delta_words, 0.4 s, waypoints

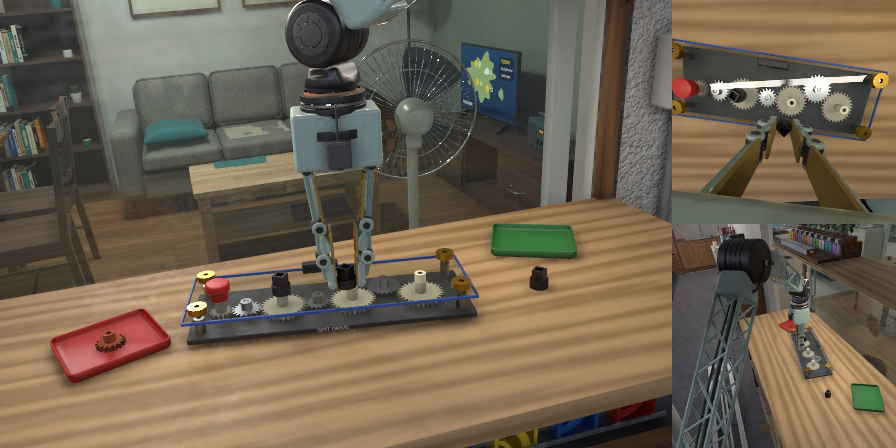R -15 400 841, 0 100 -2, 100 0 7, 28. Base. Camera 495, -3 36 93, 100 7 0

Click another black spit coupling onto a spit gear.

R right 7 down 3 away 44 tipaway 1 close 27 B500500500
